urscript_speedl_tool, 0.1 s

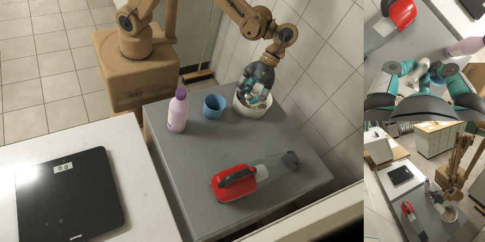R 286 633 538, -39 78 -49, -67 12 73, 19, tips 0 -27 119, 14 8 115, -14 8 115. Camera 858, 8 83 55, 100 -10 0

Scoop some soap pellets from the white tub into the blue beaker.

speedl(in_tool([-0.047, 0.028, -0.105, 0.30, 0.62, -0.08]), a=5)
rq_move(248)
set_thumb([0.000, 0.000, 0.000])
set_index([0.000, 0.000, 0.000])
set_middle([0.000, 0.000, 0.000])
